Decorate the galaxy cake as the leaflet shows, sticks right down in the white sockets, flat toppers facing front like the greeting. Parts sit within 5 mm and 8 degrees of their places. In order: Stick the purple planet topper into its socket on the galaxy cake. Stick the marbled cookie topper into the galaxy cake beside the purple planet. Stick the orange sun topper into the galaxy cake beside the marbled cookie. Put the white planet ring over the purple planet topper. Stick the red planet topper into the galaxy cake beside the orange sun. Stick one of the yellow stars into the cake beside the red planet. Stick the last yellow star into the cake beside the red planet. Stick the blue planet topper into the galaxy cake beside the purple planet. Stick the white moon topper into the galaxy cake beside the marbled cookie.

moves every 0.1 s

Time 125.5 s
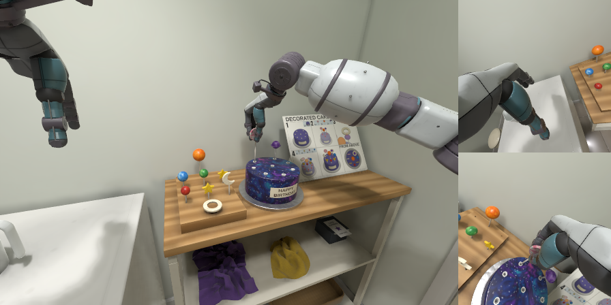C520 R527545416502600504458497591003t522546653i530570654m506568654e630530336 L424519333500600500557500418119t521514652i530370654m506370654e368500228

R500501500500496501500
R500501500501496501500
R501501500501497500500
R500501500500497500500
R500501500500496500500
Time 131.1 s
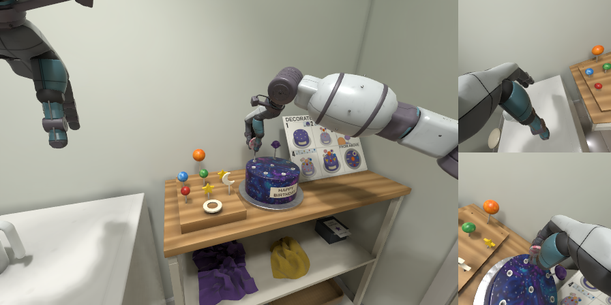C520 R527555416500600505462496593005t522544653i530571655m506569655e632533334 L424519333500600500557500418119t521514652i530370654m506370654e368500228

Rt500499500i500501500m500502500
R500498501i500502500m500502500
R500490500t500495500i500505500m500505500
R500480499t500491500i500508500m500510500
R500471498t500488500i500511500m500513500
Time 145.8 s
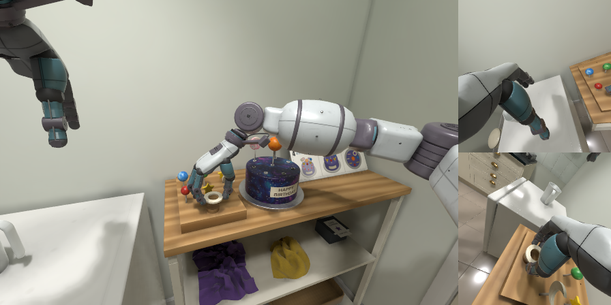C520 R491575367500600499403500474049t522522653i530591654m506592655e620534343 L424519333500600500557500418119t521514652i530370654m506370654e368500227

R522458521500508500500
R530463528500508500500e513498491
R533466531500509500500e513500491
R533467531500509499500
R532466532500509499500
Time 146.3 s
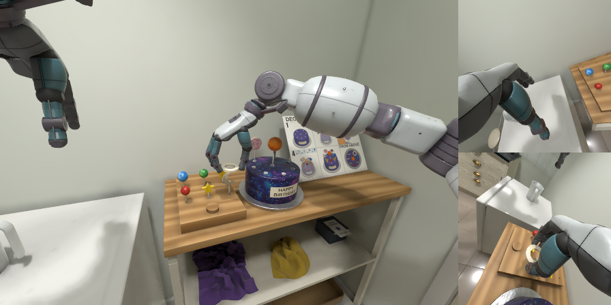C520 R505557379500600499401500489049t522522653i530591654m506592655e626532338 L424519333500600500557500418119t521514652i530370654m506370654e368500227

R533468532500509499500
R534469533500509500500
R535472533501509500500
R536474534501509499500e503497497
R537476535500509499500e501499499
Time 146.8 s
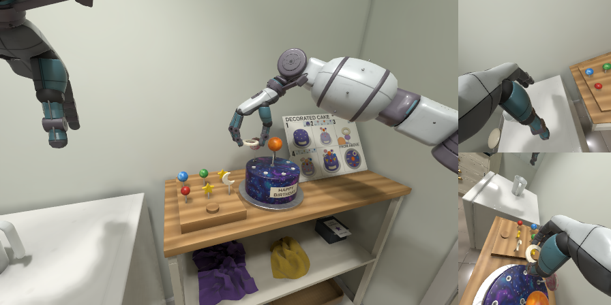C520 R522542396500600499400500504049t522522653i530591654m506592655e629529336 L424519333500600500557500418119t521514652i530370654m506370654e368500228

R537478536500508499500
R538481537501508500500
R539483537501509499500
R538490535501510499500
R534501532501510499500
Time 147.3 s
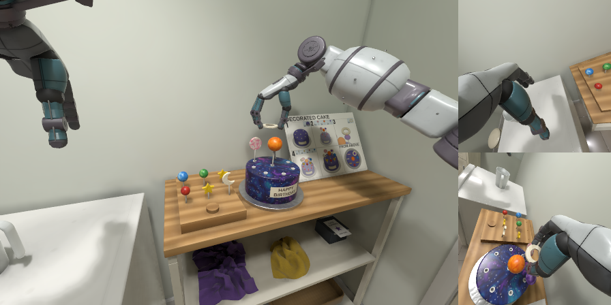C520 R541532414499600499402500519049t522522653i530591654m506592655e629527335 L424519333500600500557500418119t521514652i530370654m506370654e368500228

R526517525501510499500
R517528517501509499500
R508531509500507500500
R503526503500505500500
R501517500501503500500
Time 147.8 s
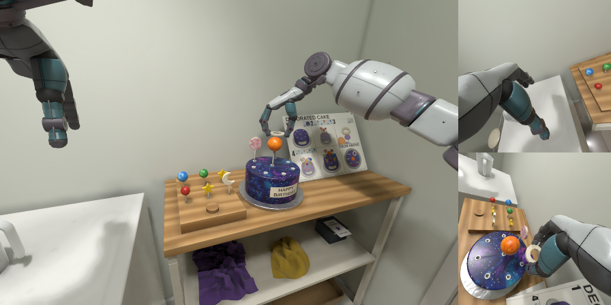C520 R549544421500600499406500533049t522522653i530591654m506592655e634531333 L424519333500600500557500418119t521514652i530370654m506370654e368500227

hold
hold
R499500500500500500500
hold
hold
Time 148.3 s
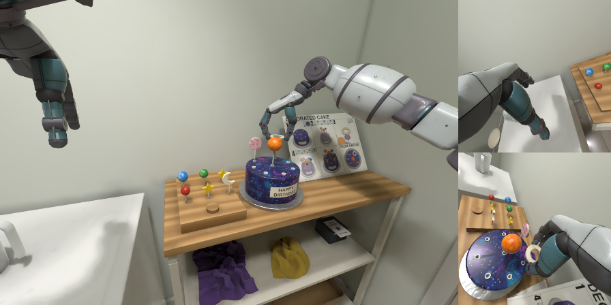C520 R549546421500600499406500534049t522522653i530591654m506592655e635532332 L424519333500600500557500418119t521514652i530370654m506370654e368500228

hold
R499503500
R499507500e500504501
R499509501500500499500e499505502
R500509501
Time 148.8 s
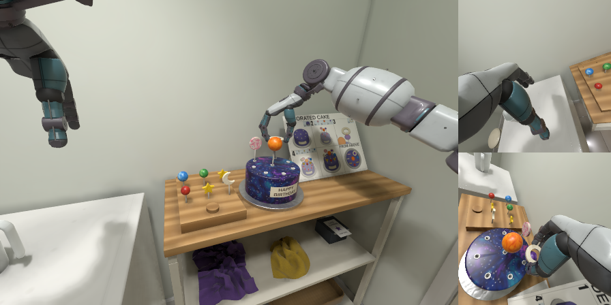C520 R549548421501600500406501534049t522522653i530591654m506592655e635533332 L424519333500600500557500418119t521514652i530370654m506370654e368500228

R500508500
R500509499
R500508500
R500507500
R500505500
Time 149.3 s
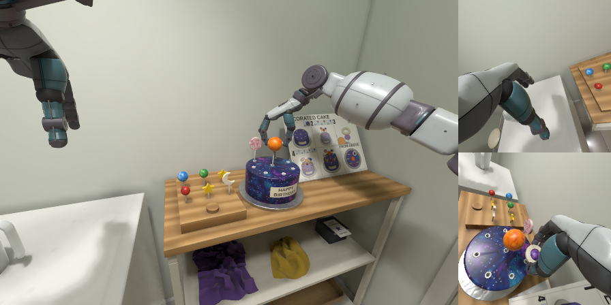C520 R549552421501600499406501534049t522522653i530591654m506592655e635534332 L424519333500600500557500418119t521514652i530370654m506370654e368500228

R500502500
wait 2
R500500500t500506499i500497499m500498499
R500501500t500501500i500499500m500499500
Rt500499500i500501500m500501500
R500501500
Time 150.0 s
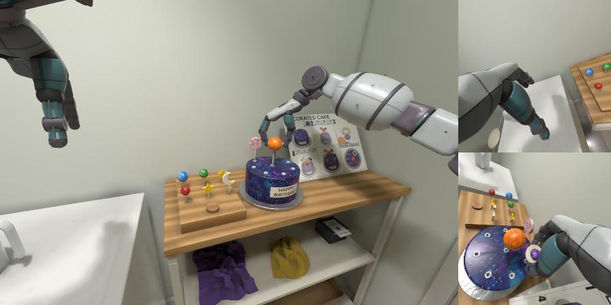C520 R549553421501600500406501534052t521520654i530593654m505593655e636534331 L424519333500600500557500418119t521514652i530370654m506370654e368500228

Rt500499500i500501500m500501500
R500498500i500501500m500502500
R500490500t500495500i500505500m500505500
R500479500t500492500i500508500m500508500
R500466500500501500500t500494500i500508500
R498459498
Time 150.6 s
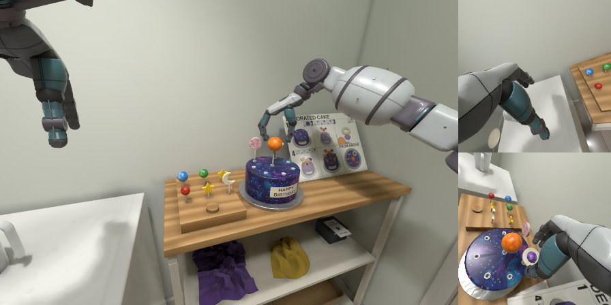C520 R549546421501600499406501534066t521514654i530600654m505601655e634532332 L424519333500600500557500418119t521514652i530370654m506370654e368500227

R487459492500502500500
R474467485500502500500
R461485478500502500500e491496507
R454501474500502500500e493501506
R451512472e495501504
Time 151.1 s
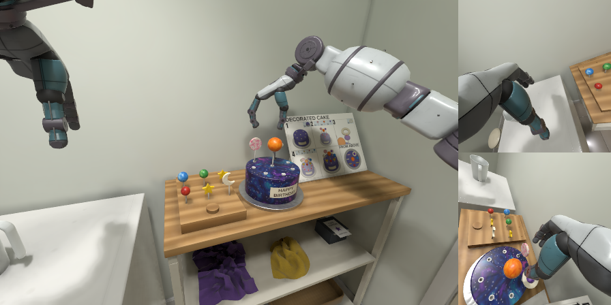C520 R535534414501600500407501537068t521513654i530602654m505602655e629528336 L424519333500600500557500418119t521514652i530370654m506370654e368500228

R451513471500501500500e494498504
R451514471500501501500
R452516471499502501500
R452518472499502501500
R453520472500502501500
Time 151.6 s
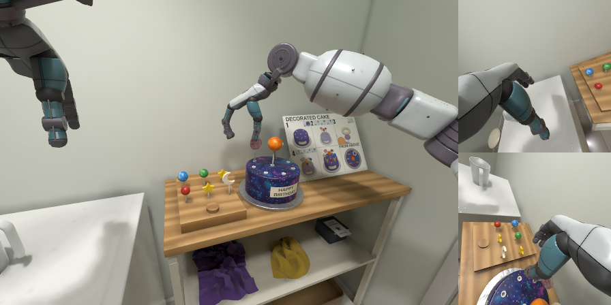C520 R511541399501600499408501540068t521513654i530602654m505602655e625526338 L424518333500600500557500418119t521514652i530370654m506370654e368500228

R453522472e486501510
R455524473500502500500
R456527474
R456527475500502501500
R456529474e480500512
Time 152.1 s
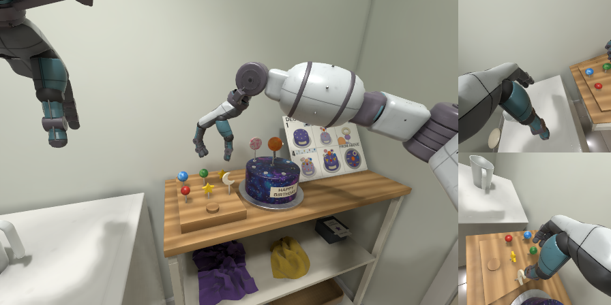C520 R488553386501600500410501543068t521513654i530602654m505602655e617525344 L424519333500600500557500418119t521514652i530370654m506370654e368500228

R457528474500501501500e477500513
R459528475500501500500e476499513
R463525478500502501500e475499512
R473521484
R484515491
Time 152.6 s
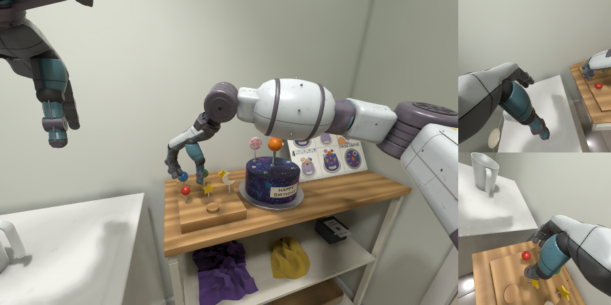C520 R469566375501600500411501546068t521513654i530602654m505602655e605524350 L424519333500600500557500418119t521514652i530370654m506370654e368500228

R494508496
R499503499
R501500500500500500500
hold
R500500500
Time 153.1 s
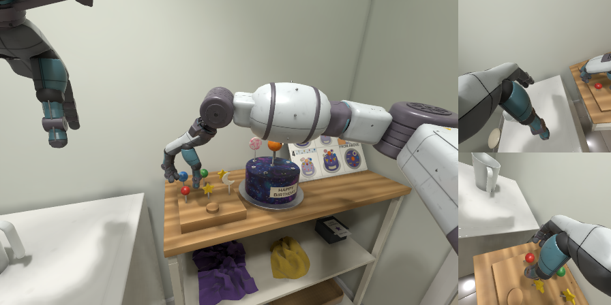C520 R468568374501600500411501546068t521513654i530602654m505602655e604524350 L424519333500600500557500418119t521514652i530370654m506370654e368500228

R500504500t500505500i500496500m500496500
R499510500t500509500i500493500m500493500
R499514501t500512500i500490500m500490500
R499515501t500512500i500489500m500489500
R500514500t500501499i500499500m500499499
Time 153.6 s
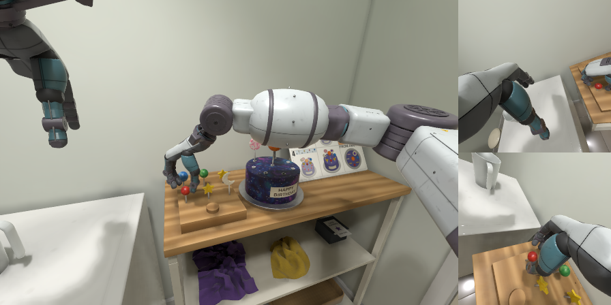C520 R467573374501600500411501546044t521526654i530591654m505591655e604526351 L424519333500600500557500418119t521514652i530370654m506370654e368500227

R500513500t500505499i500496500m500498499
R500510500t500499500i500499500m500497500
R500506500t500503500i500495500
Rt500499500i500499500m500501500
Rt500506499i500496499m500500499
Rt500501500i500499500m500499500
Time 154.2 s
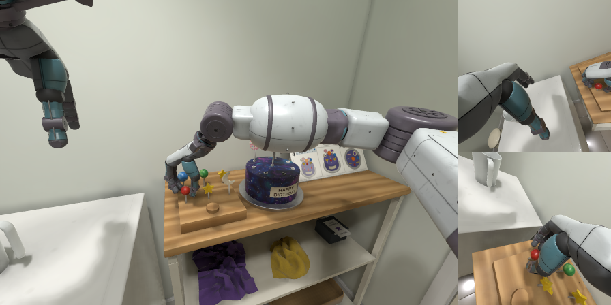C520 R467577374501600500411501546039t521529653i530587654m505590654e604527351 L424519333500600500557500418119t521514652i530370654m506370654e368500228

Rm500499500
Ri500501501
Rt500503500i500497500m500497500
Rt500507500i500493500m500494500
Rt500510500i500495500m500490500
Rt500504500i500495500m500495500
Rt500503500i500496500m500495500
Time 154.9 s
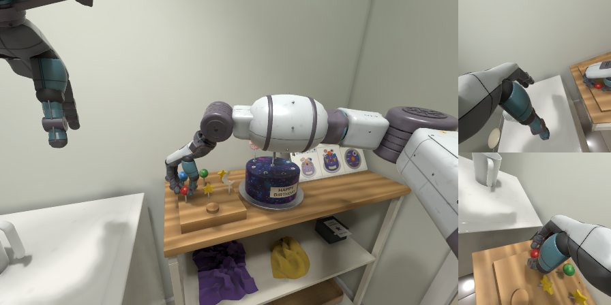C520 R467577374501600500411501546025t521536653i530582655m505581654e604527351 L424519333500600500557500418119t521514652i530370654m506370654e368500228

Rt500500499i500499500m501500500
Rt500505499i500498499m500499499
Rt501507498i500497499m500499499
R500498500
R500491500t500506498i500496499m500497499e500499500
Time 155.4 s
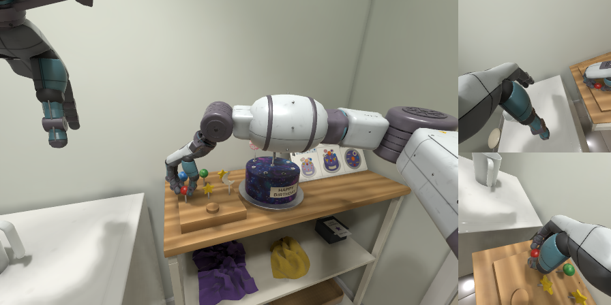C520 R467577374501600500411501546022t522537652i530579654m505581654e604527351 L424519333500600500557500418119t521514652i530370654m506370654e368500227

R500481500t500505499e499497500
R500471500e498491499
R501464500e497489499
R510459501500499499500
R520458503500498499500
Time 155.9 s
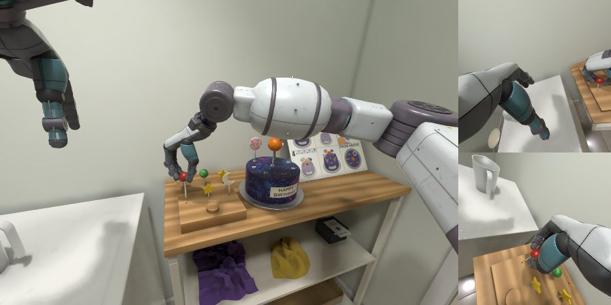C520 R468563374501600500411501545022t522537653i530579654m505580654e604523350 L424519333500600500557500418119t521514652i530370654m506370654e368500227

R535466506500497499500
R546475508e534506484
R552481509499498500500t500507498i500496499m501497499
R553482509499498500500t500508498i499495499m501496499
R553482509499498499500t500509498i499494499
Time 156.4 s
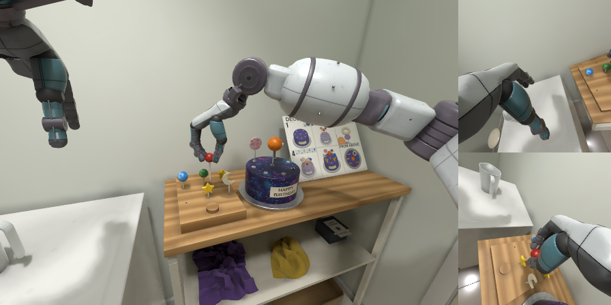C520 R490549378501600500409501542022t522537652i530579654m506580654e619524342 L424519333500600500557500418119t522514652i530370654m506370654e368500227

R553485508500498499500
R553488509500498499500m500496499
R555492509499498499500t501509498
R555495510499498499500
R555498510499498499500
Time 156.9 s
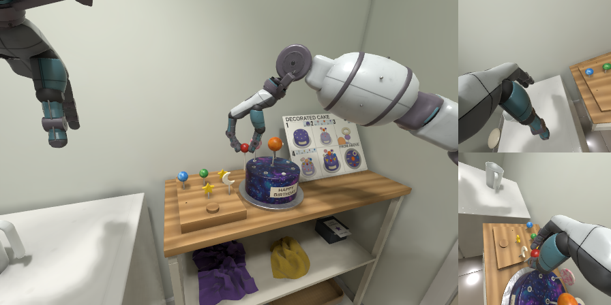C520 R517544382501600499408501538021t521537653i530578654m506580654e636530331 L424519333500600500557500418119t521514652i530370654m506370654e368500227

R555500509500498499500
R555502509500498499500
R552503509499498499500
R546503508499498498500
R533505506
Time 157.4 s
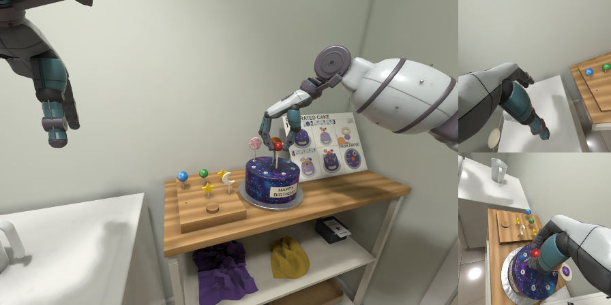C520 R543545386502600498406502535021t521537653i530578654m506580654e647539320 L424519333500600500557500418119t521514652i530370654m506370654e368500228

R519506503500499499500
R508505501
Rt500506499i500497499m500497499
hold
hold
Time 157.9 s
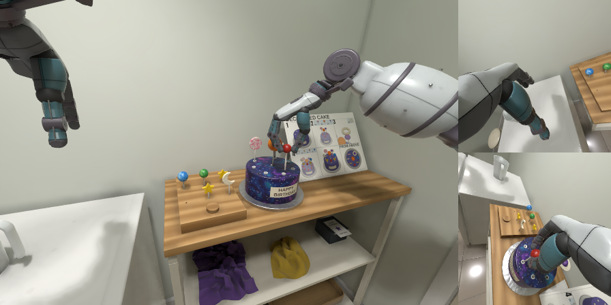C520 R549546387502600498406503534022t521537653i530578654m506580654e649541318 L424519333500600500557500418119t521514652i530370654m506370654e368500228

R500502500501500501500
R500504499501500502500
R501507499501500503500
R501509500
R501511500
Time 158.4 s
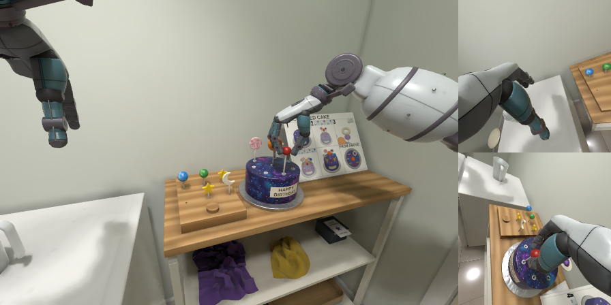C520 R549549387500600500406500534022t521537653i530578654m506580654e651542316 L424519333500600500557500418119t521514652i530370654m506370654e368500228

R500512500
R499516500
R500521500
R500521500
R500517500
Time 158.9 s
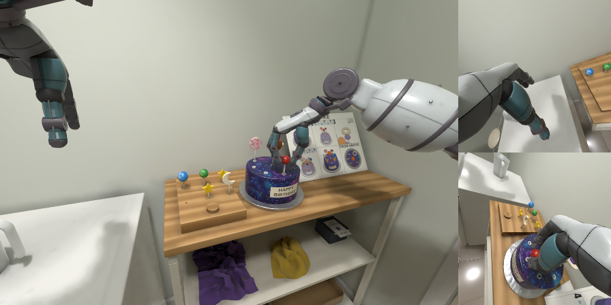C520 R549557387500600500406500534022t521537653i530578654m506580654e653545314 L424519333500600500557500418119t521514652i530370654m506370654e368500227

R500510500
hold
hold
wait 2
R500501500t500505499i500498499m500498499
Rt500502500i500499500m500499500
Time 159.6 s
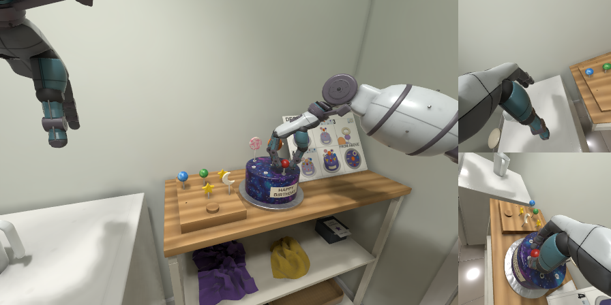C520 R548560387499600500406500534022t521537653i530578654m505580654e653546313 L424519333500600500557500418119t521514652i530370654m506370654e368500228

R500502500t500499500i500501500m500501500
hold
Rt500499500i500501500m500501500
R500498500t500499500i500501500m500501500
R500490500t500497500i500503500m500503500
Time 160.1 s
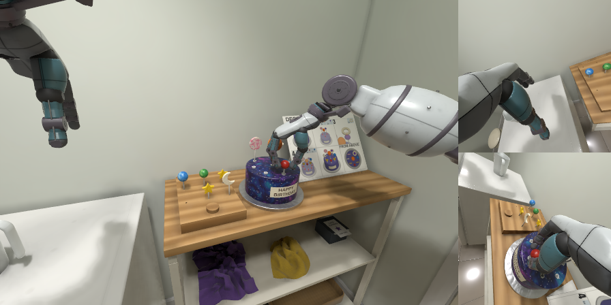C520 R549560387499600500406500534025t521535653i530580654m505582654e653546313 L424519333500600500557500418119t521514652i530370654m506370654e368500227

R498482499500501500500t500493500i500507500m500507500
R489481493500506500500i500507500
R477487486500512500500
R464497479500516500500
R456504475500518500500i500501500
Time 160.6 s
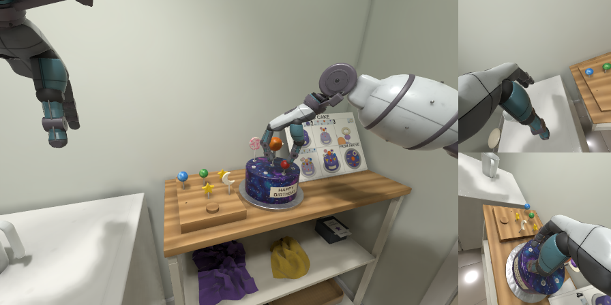C520 R541554382500600500412500547039t521528653i530587654m505589655e651543316 L424519333500600500557500418119t521514652i530370654m506370654e368500228

R451509475500518500500
R450509477500518500500e482486521
R448510484500518500500e474484528 Le500502502
R447510491500519500500
R444510500500520501500
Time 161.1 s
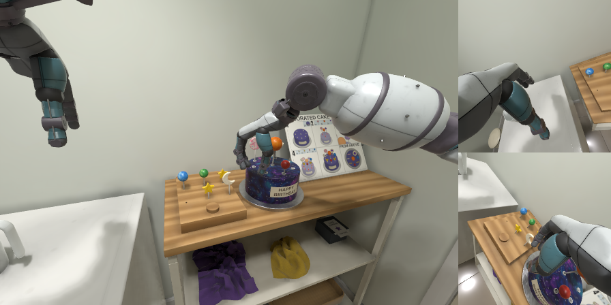C520 R517557373501600500430501572040t521528653i530588654m505589655e641535327 L424518333500600500557500418119t521514652i530370654m506370654e368501228

R442512505500520500500
R446509513500518500500
R448510516500518500500e447481535
R455513516501517500500e450488530
R464515513501516500500
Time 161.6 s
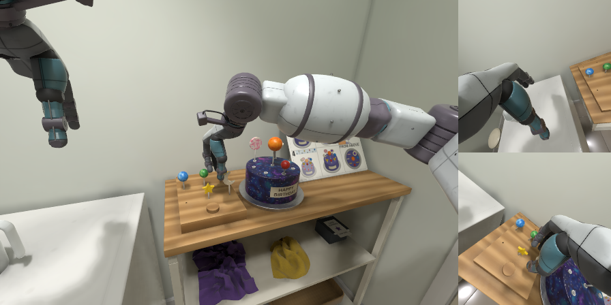C520 R490563378501600499457501590040t521528653i530588654m505589655e615525345 L424519333500600500557500418119t522514652i530370654m506370654e368501228

R478516508501512500500
R490515504501508500500
R498510501
R501504500
R501500500
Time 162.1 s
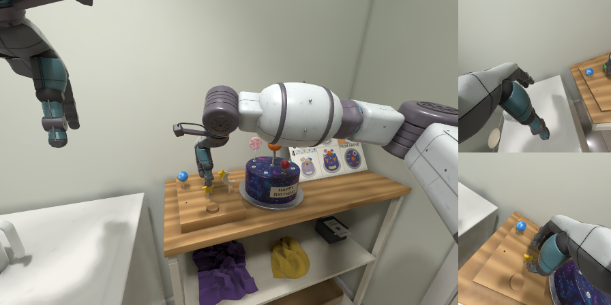C520 R484569381501600500469500595040t521528653i530588654m505589655e607524349 L424518333500600500557500418119t521514652i530370654m506370654e368501228

hold
hold
R500509501499501500500t500504500i500497500m500496500
R500519501t500507500i500494500m500493500
R500524501t500510500i500490500m500490500
R500520500t500504500i500495500m500495500
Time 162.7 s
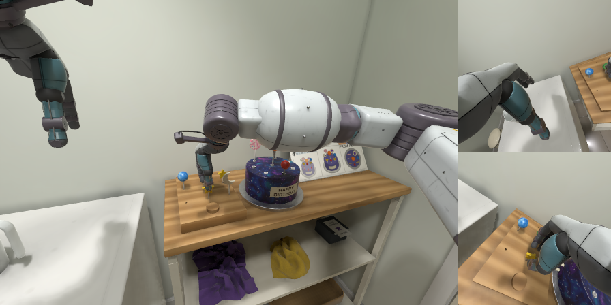C520 R484574381501600499469501595028t521534653i530582655m505582655e607525349 L424519333500600500557500418119t521514652i530370654m506370654e368501228

R500512500t500503500i500495500m500495500
Ri500499500m500499500
Rt501504499i500497499m501498499
Rt500502500i500499500m500499500
Rt500502500i500499500m500499500
Rt500499501i500501501
Rt500503500i500497500m500496500
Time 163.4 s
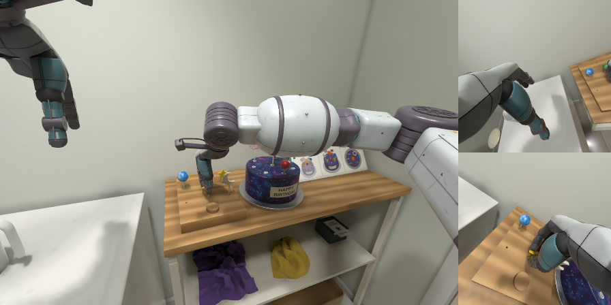C520 R484577381501600499469501595018t522539653i530578654m506578654e607526349 L424519333500600500557500418119t521514652i530370654m506370654e368501228

Rt500505500i500495500m500495500
Rm500495500
Rt500505500i500495500m500495500
Rt500504500i500495500m500495500
Rt500504500i500495500m500495500
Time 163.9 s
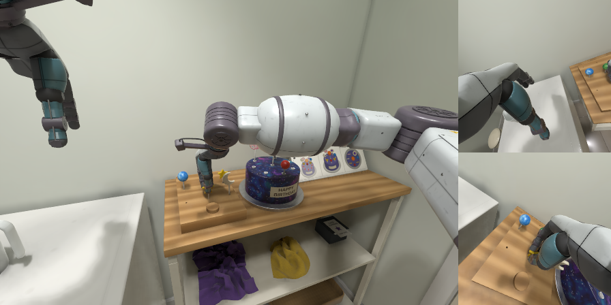C520 R484577381501600499469501595006t522544653i530571655m506571655e607526349 L424519333500600500557500418119t521514652i530370654m506370654e368501228

Rt499500500i500499500m500498500
Rt500505498i500498499m500499499
Rt501510497i500495498m500498499
Rt501513496i500493497m501497498
hold
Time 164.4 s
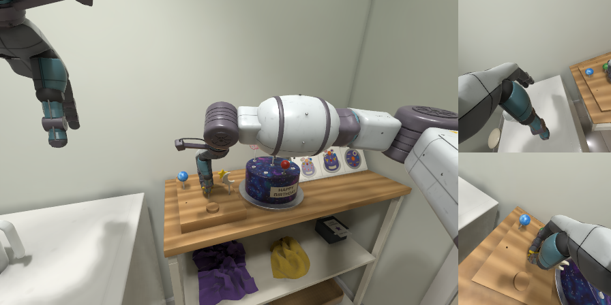C520 R484577381501600499469501595004t522546653i530570655m506570655e607526349 L424519333500600500557500418119t521514652i530370654m506370654e368501228

R500495500i499492497m501495498
R500487500e499498500
R500476500e498496500
R500469499
R501460500
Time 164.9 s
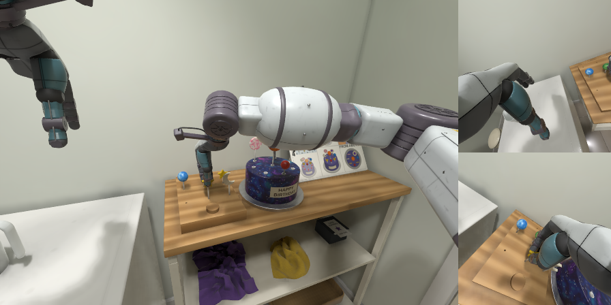C520 R484570381501600499469501595003t522546653i529570654m506569655e607525349 L424519333500600500557500418119t521514652i530370654m506370654e368501228

R503453501
R512451502e507487494
R526457504e516494490
R538464507e527501486
R546470509500501500500e532504483
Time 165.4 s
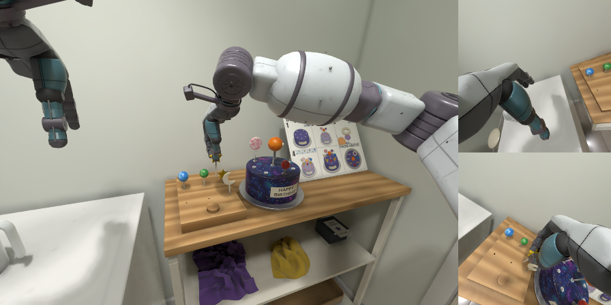C520 R493548382501600499469501595003t522546653i529570654m506569655e613519345 L424519333500600500557500418119t521514652i530370654m506370654e368501228

R549475509e534507481
R551482509e535512480
R552489510
R553496510
R551504510500500499500
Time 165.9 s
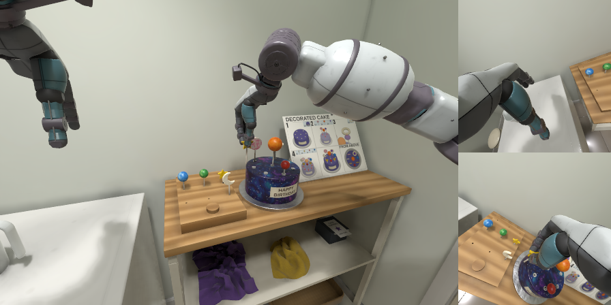C520 R518540387500600499470501595003t522546653i529570654m506569655e631526334 L424519333500600500557500418119t521514652i530370654m506370654e368501228

R546510508
R533514506
R518517503
R506514502
hold
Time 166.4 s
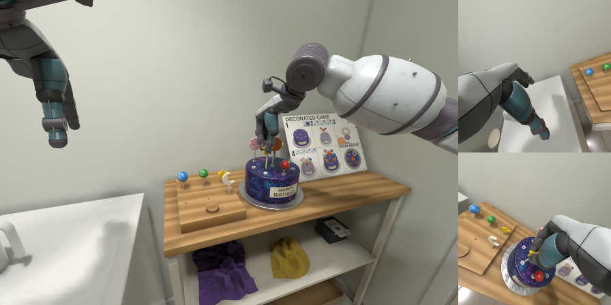C520 R533547389501600499470501595003t522546653i529570654m506569655e640533326 L424519333500600500557500418119t521514652i530370654m506370654e368501228

R500501500
hold
hold
R500505500501499500500
R499509500501499499500
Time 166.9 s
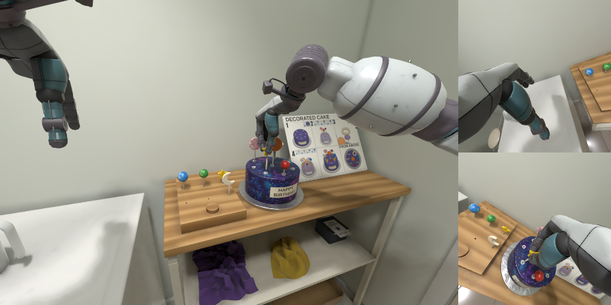C520 R533547389501600500469500595003t522546653i529570654m506569655e641534326 L424519333500600500557500418119t521514652i530370654m506370654e368501228

R499512500501499499500
R500513500
R500518500500498500500
R500522500500497500500
R500522500500497500500
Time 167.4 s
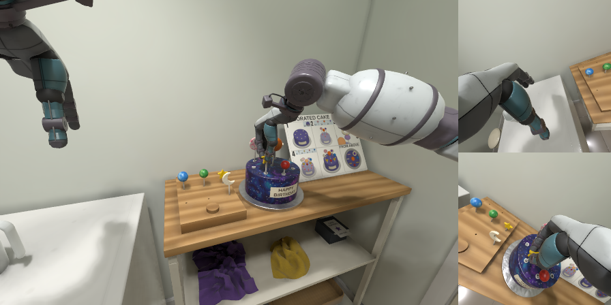C520 R533555389502600501467500594003t522546653i529570654m506569655e643536325 L424519333500600500557500418119t521514652i530370654m506370654e368501228

R501519500500498500500
R500511500
R500504500500499501500
hold
hold
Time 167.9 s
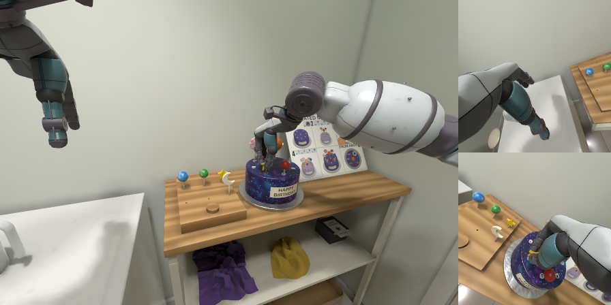C520 R533561389501600501464500593003t522546653i529570654m506569655e644538323 L424519333500600500557500418119t521514652i530370654m506370654e368501228

hold
R500501500t501506498i500496499m500498499
Rt499500500i500499500m500499500
R500502500t500499500i500501500m500501500
hold
